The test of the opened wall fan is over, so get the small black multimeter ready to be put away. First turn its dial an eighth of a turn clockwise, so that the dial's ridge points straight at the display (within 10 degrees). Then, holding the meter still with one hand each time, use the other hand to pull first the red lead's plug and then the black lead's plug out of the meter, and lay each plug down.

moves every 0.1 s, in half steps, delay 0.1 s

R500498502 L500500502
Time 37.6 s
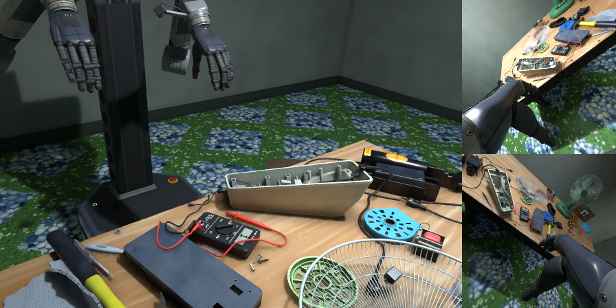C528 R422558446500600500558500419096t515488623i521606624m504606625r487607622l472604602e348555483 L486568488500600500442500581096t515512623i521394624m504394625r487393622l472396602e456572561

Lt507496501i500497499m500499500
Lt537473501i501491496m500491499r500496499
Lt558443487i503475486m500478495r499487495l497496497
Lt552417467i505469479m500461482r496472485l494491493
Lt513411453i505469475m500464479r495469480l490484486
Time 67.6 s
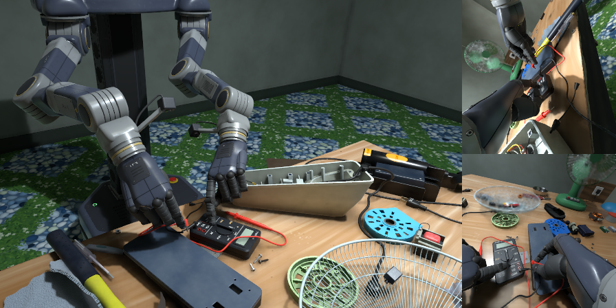C528 R480602379541591511535496407000t515540625i516557625m507544565r490542558l479541553e393572450 L504612403526591469538520590000t532422594i529390621m505460564r490462559l478462555e472574511

hold
hold
R489498507498500502500
R478494514494502503500
R470494519491506505500
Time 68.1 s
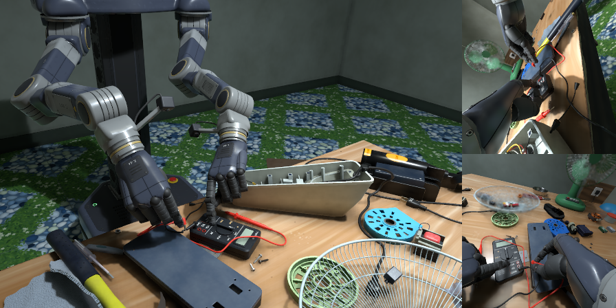C528 R478601380540591510535495407000t515540625i516557625m507544565r490542558l479541553e391573450 L504612403526591469538520590000t532422594i529390621m505460564r490462559l478462555e472574511

R463498524489506507500t501508497i501493498
R461502526489506509500e449516506
R461508526489506509500t501509497i501492497e451516508
R463516524489506507500t501510497i502490497m500500499r500500499l500500499e458522513
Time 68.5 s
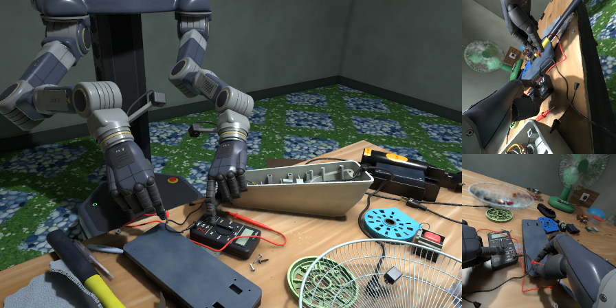C528 R470601385535594500531488406000t515540624i516557626m507544565r490542558l479541553e381577451 L504612403526591469538520590000t532422594i529390621m505460564r490462559l478462555e472574511

R467524522489506507500t501511496i502489496m500501498r499501498
R474532519487506509500t501510497i502491497l500501499
R480540514489504507500t501507498i501494498m500500499 Li501524505
R489538507493502505500m500499501r500500501l500500501
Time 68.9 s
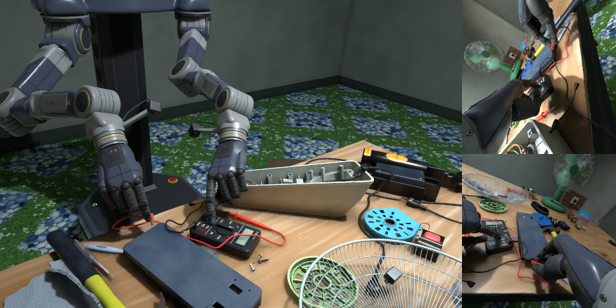C528 R462607389530595489527480406000t515540624i517557626m507545564r490543557l478542552e373583455 L504612403526591469538520590000t532422594i529390621m505460564r490462559l478462555e472573511

R498530502r500499501
R500522500m500500502
R500516500 Li502524505
hold
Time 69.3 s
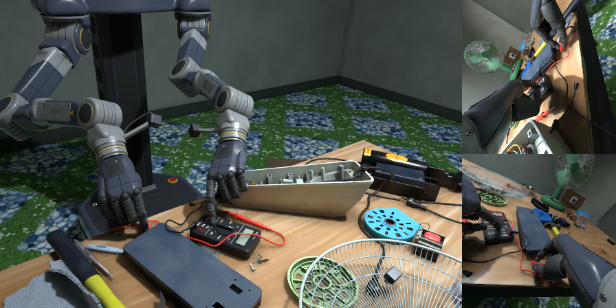C528 R461613390529595487527479406000t515540625i517557626m507544565r490542558l478541553e371587457 L504612403526591469538520590000t532422594i528390621m505460564r490462559l478462555e472573511

hold
hold
hold
Rt501506498i500495498r500500501
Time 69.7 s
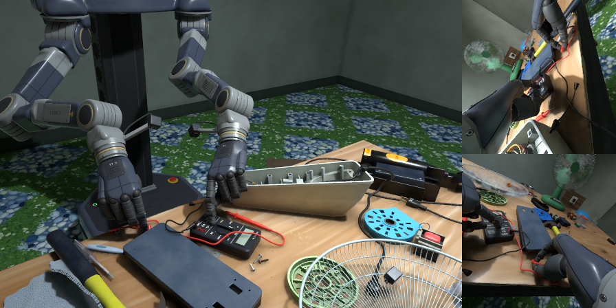C528 R461613390529595487527479406000t515540625i517557626m507545566r490542558l478541553e371588457 L504612403526591469538520590000t532422594i528390621m505460564r490462559l478462555e472573511

Rt500502499i500498499r500500501 Li503524505
Rt500499500i500501500r500500499
Rt500498500i500502500r500500499
Rt500497500i500503500
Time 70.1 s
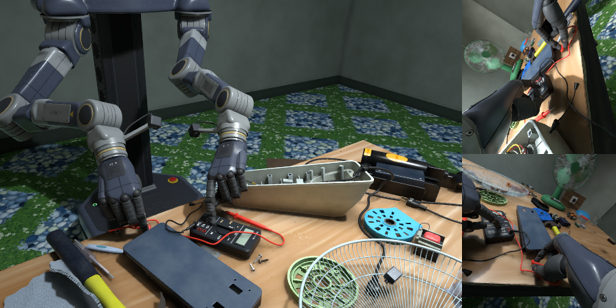C528 R461613390529595487527479406000t514539625i516558625m507545566r490542558l478541553e371588457 L504612403526591469538520590000t532422594i528390621m505460564r490462559l478462555e472573511

Rt500496500i500504500
Rt500493500i499506500m500500502r500499503l500500502
Ri499503500r500499504l500500503
Rm500498505l501498505
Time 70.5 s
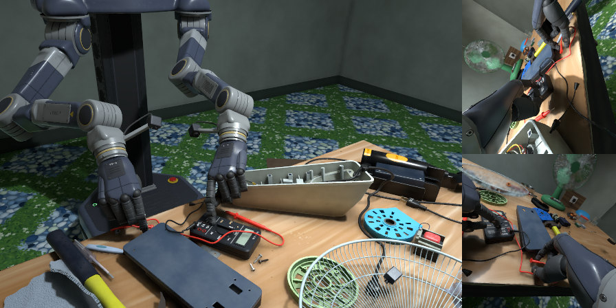C528 R461613390529595487527479406005t514534625i516563625m507545567r490541559l478541554e371588457 L504612403526591469538520590000t532422594i528390621m505460564r490462559l478462555e472573511

Rt501498500l501499503
Rt501498500m500499505r500500502l500500502
Rm500500502r500500502l500500502
Rt500499500m500500502l501499502
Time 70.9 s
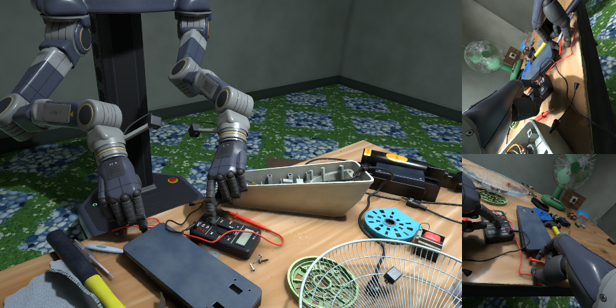C528 R461613390529595487527479406007t515531624i515563625m507543572r490541563l478540557e371588457 L504612403526591469538520590000t532422594i528390621m505460564r490462559l478462555e472573511

R502500500m499501502r500500502l501499502
R502498500r500500502
R502488498502498498500
R506478499504496496500e499480488 Li503523505
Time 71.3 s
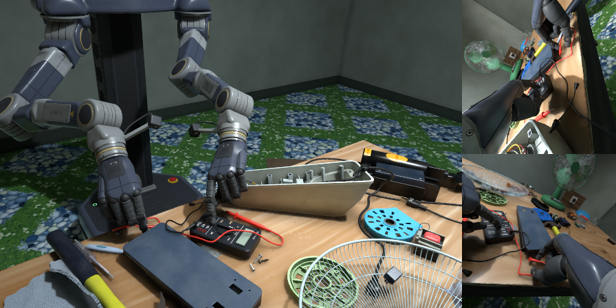C528 R461613390529595487527479406008t515531624i516563625m506544574r490541565l479539560e371588457 L504612403526591469538520590000t532422594i528390621m505460564r490462559l478462555e472573511

R517468496508494497500
R529462493511490495500
R541466493513488493500 L497536512
R547474491513490493500
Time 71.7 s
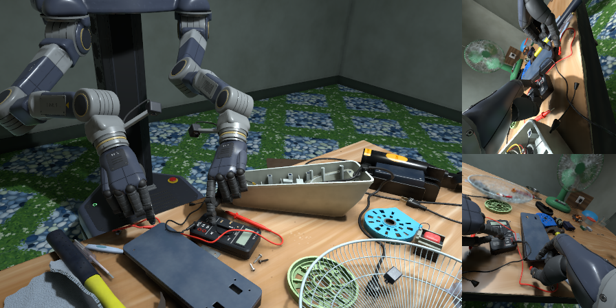C528 R466605389533594496532485407008t515531624i516563625m506544574r490541565l479539560e373582454 L504612403526591469538520590000t532422594i528390621m505460564r490462559l478462555e472574511

R553482490511490495500
R553490490511490495500
R553498490511490493500 Li503524505
R553504490511490493500
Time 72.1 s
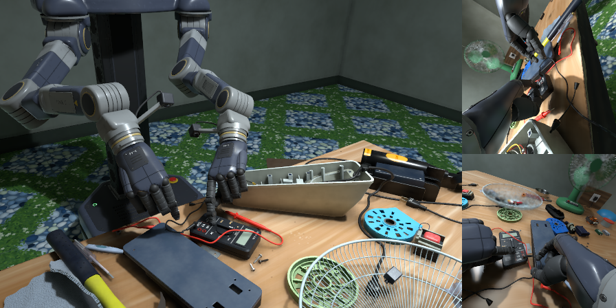C528 R478602387537593507539492408008t515531624i516563625m506544574r490541565l479539560e384576451 L504612403526591469538520590000t532422594i529390621m505460564r490462559l478462555e472573511

R541512493509492495500
R525516495506494497500
R512520497 Li503524505
R504520500
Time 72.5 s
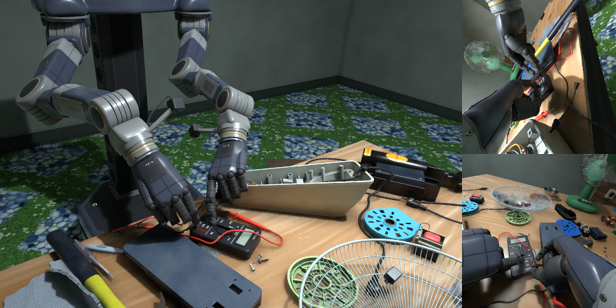C528 R486604386539591516544496410008t515531624i516563625m506544574r490541565l479539560e394574451 L504612403526591469538520590000t532422594i529390621m505460564r490462559l478462555e472574511

R500518502500500500500
R500514500
R500510498
R502506500 Li503525505
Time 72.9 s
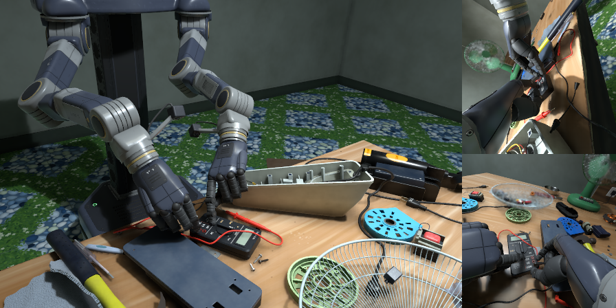C528 R486608386539591516544496411008t515531624i516563625m506544574r490541565l479539560e394575451 L504612403526591469538520590000t532422594i529390621m505460564r490462559l478462555e472574511

hold
hold
R500502500
hold
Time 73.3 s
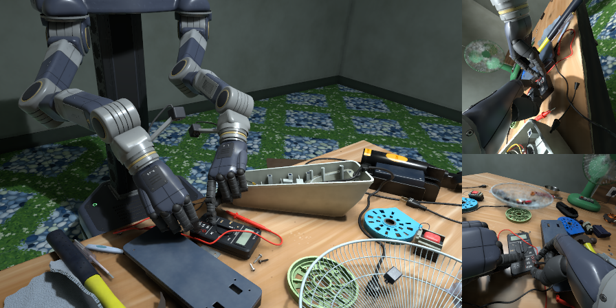C528 R486608386539591516544496411008t515531624i516563625m506544574r490541565l479539560e395576451 L504612403526591469538520590000t532422594i529390621m505460564r490462559l478462555e472574511

Li503525504
hold
hold
hold
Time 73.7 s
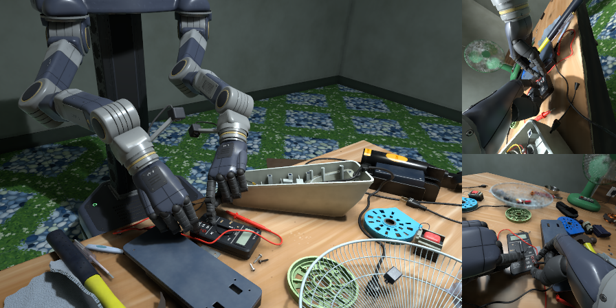C528 R486608386539591516544496410008t515531624i516563625m506544574r490541565l479539560e395576451 L504612402526591469538520590000t532422594i529390621m505460564r490462559l478462555e472573511

hold
Li502525505
hold
hold
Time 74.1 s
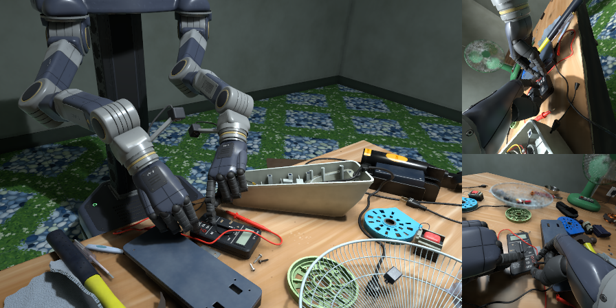C528 R486608386539591516544496410008t515531624i516563625m506544574r490541565l479539560e395576451 L504612402526591469538520590000t532422594i529391621m505460564r490462559l478462555e472573511

hold
hold
hold
hold
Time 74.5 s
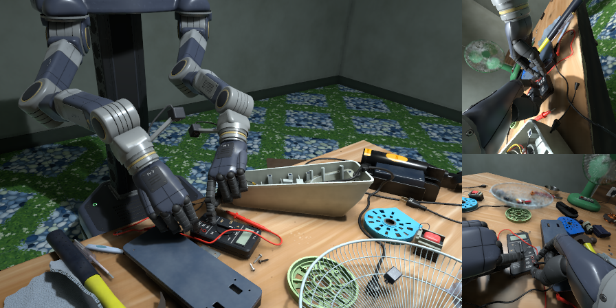C528 R486608386539591516544496410008t515531624i516563625m506544574r490541565l479539560e395576451 L504612402526591469538520590000t532422594i529391621m505460564r490462559l478462555e472573511

hold
hold
Li502525505
Rt500504500i500497500
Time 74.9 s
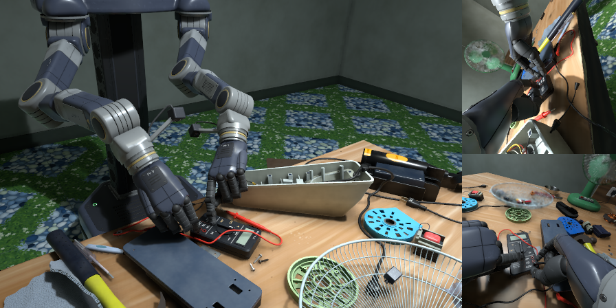C528 R486608386539591516544496410008t515531624i516563625m506544574r490541565l479539560e395576451 L504612402526591469538520590000t532422594i529391621m505460564r490462559l478462555e472573511

Rt500505500i500495500
R502500500t500505500 Li502524506
Rt500505500i501495500
Rt500505500i501495500
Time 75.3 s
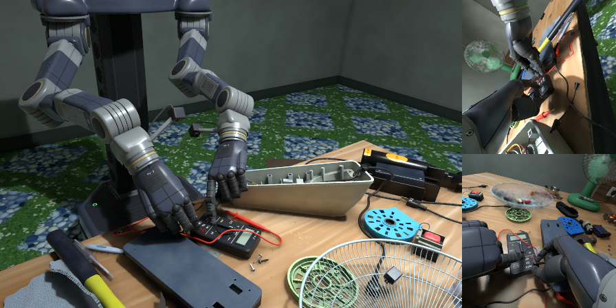C528 R486608386539591516544496410001t515535625i516559626m506544574r490541565l479539560e395576451 L504612403526591469538520590000t532422594i529391622m505460564r490462559l478462555e472573511

Rt500505500i501495500 Li502523505
Rt500503499i500496499 Li502524505
Rt501512495i502487495m501500498r500500498l500500498
Rt502521491i503479490m501500497r500500497
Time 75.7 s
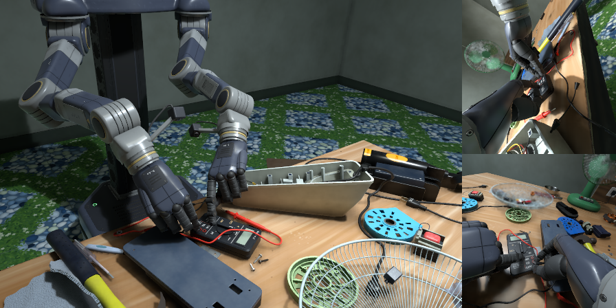C528 R486608386539591516544496410000t515537625i516557626m506544574r490541565l479539560e395575451 L504612403526591469538520590000t532422594i529391622m505460564r490462559l478462555e472573511

Rt503524490i504477489l501500497 Li502524504
Ri502477489m500500497r500500497
Rt504523490m500500497r500500497l501501497
Rt507522490m500500497 Li502522504
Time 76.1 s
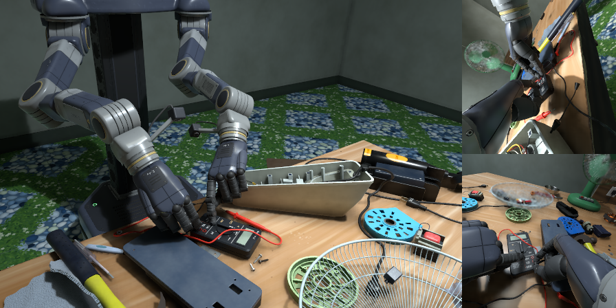C528 R486608386539591516544496411000t512540624i518555625m507544571r490541562l479539557e395576451 L504612402526591469538520590000t532422594i529391622m505460564r490462559l478462555e472573511

R500500498m500500497r500500497l500500498
Rm500500497l500500498
hold
Rt507523490m500500497r500501498l500501498
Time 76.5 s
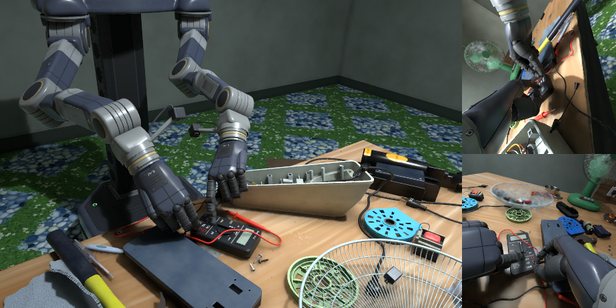C528 R486608386539591516545497411000t513539624i517555625m507544567r490541559l479540554e395575451 L504612403526591469538520590000t532422594i529391621m505460564r490462559l478462555e472573511

hold
hold
Rt507523490m500501498r500501499l500501498
hold
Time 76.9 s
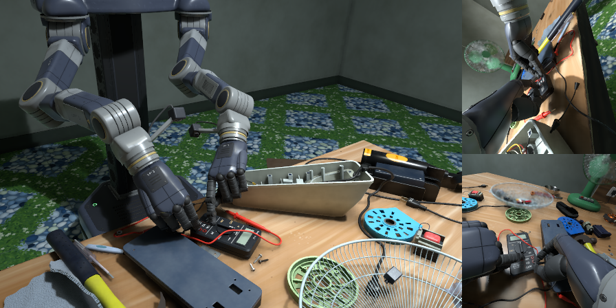C528 R486608386539591516544496411000t514539624i517555625m507544564r490541557l478541552e395575451 L504612403526591469538520590000t532422594i529391621m505460564r490462559l478462555e472574511

Rt506518493i502483492r500501499
Rt505511497i501490496m500500499r500501499 Li503522505
Rt505510497i501491497
Rt503511497
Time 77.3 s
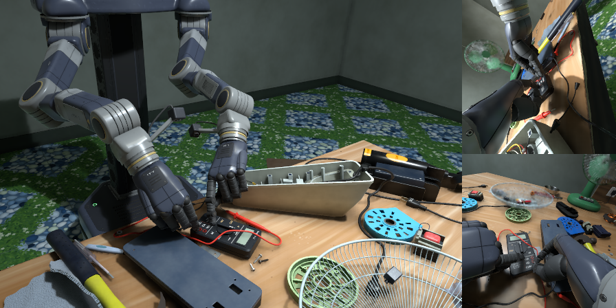C528 R486608385539591516544496410000t517538624i516555625m507545563r490543556l478542551e395575451 L504612403526591469538520590000t532422594i529390621m505460564r490462559l478462555e472574511

hold
hold
hold
hold
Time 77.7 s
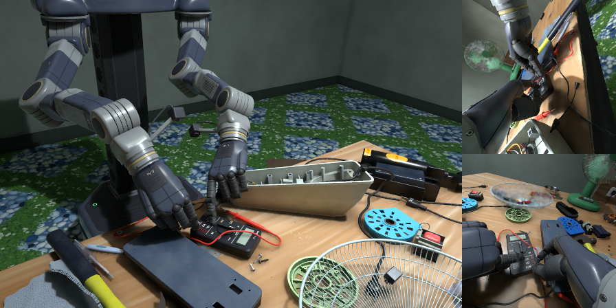C528 R486608385539591516544496410000t517538625i516556626m507545562r490543556l478542551e395575451 L504612403526591469538520590000t532422594i529390621m505460564r490462559l478462555e472574511

R502498500
R502494500 Li503522504
R502490500
R502488500t502513495i502487495
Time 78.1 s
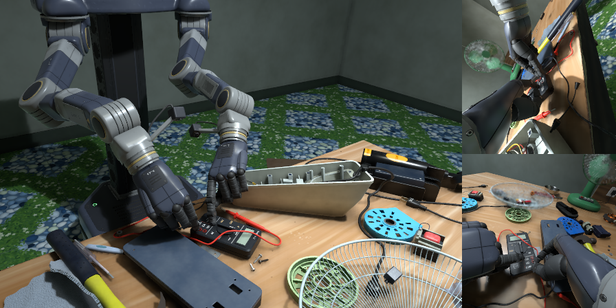C528 R486608385539591516544497410000t517539625i516556626m507545562r490543556l478542551e395575451 L504612403526591469538520590000t532422594i529390621m505460564r490462559l478462555e472574511

R502486500t502516494i503485494
R502484500t502518493i503482493 Li503522505
R502484500t503519492i504480491 Li503523505
R502492502t501516493
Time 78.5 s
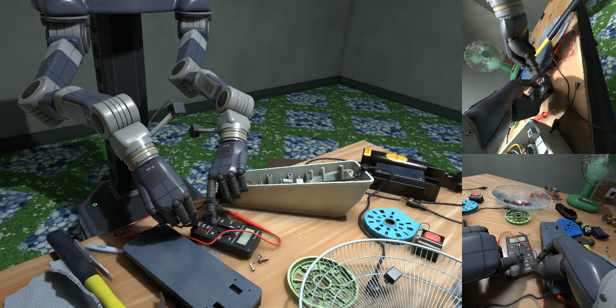C528 R486605385539591515544496411000t516543623i517550624m507545562r490543556l478542551e395574451 L504612402526591469538520590000t532422594i529390621m505460564r490462559l478462555e472574511

R500500500t501517493i503484492m500500501l500500501 Li503523505
R500498500t502518492i504483492
R500496500t503519491i504481491
R500496500t503520491i504480490l501500500
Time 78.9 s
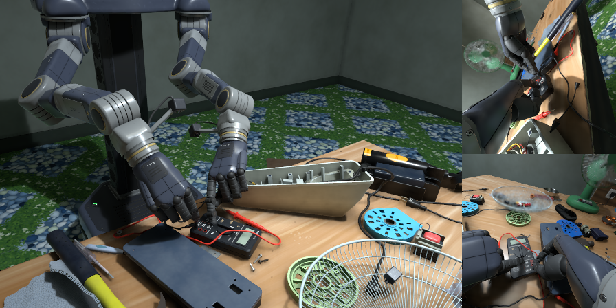C528 R486604385539591516544496411000t515543623i517551624m507545563r490543556l478542551e395573451 L504612403526591469538520590000t532422594i529390621m505460564r490462559l478462555e472574511

hold
Ri504480490m500500499
Rt502512495i503488495m500501497r499501498l500501498
Rt501502498i501497498
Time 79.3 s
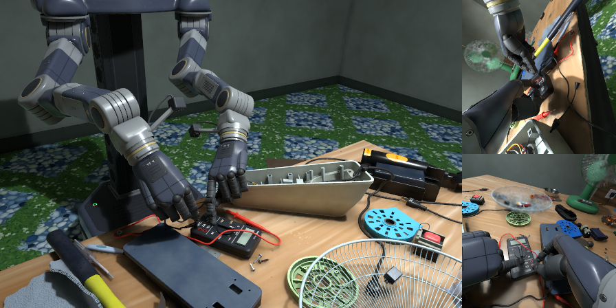C528 R486603385539591516544496410000t515543623i517552625m507545563r490543556l478542551e395573451 L504612403526591469538520590000t532422594i529390621m505460564r490462559l478462555e472574511

Rt501498499i500501500m500500499r500501499l500500499
Rm500499503r500499503l501499502 Li503523506
Rm500498505r500498504l501498504
Rt500502499i500498499m500499506r500498504
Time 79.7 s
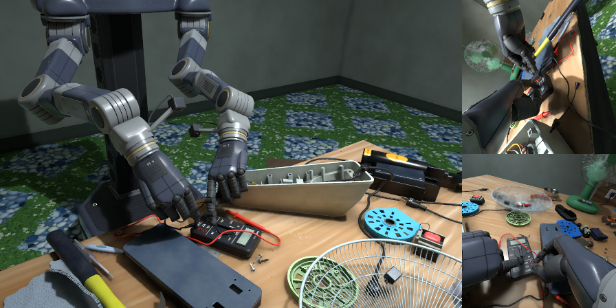C528 R486603385539591516544496410000t515540622i517553625m507545562r490543556l478542551e395573451 L504612403526591469538520590000t532422594i529390621m505460564r490462559l478462555e472574511

Rt499495501i499502501m499499511r500498509l501498508
Rt500497501i500500501 Li503523505
hold
Rt500499501i500497500l500500502
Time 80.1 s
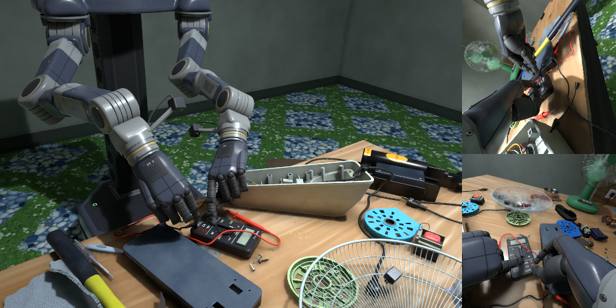C528 R486603385539591516544496410000t515537623i517554626m506543573r490540565l479539559e395573451 L504612403526591469538520590000t532422594i529390622m505460564r490462559l478462555e472574511

Rt500501501 Li503523504
hold
Rt500503501 Li504522504
Rt500504500i500499500
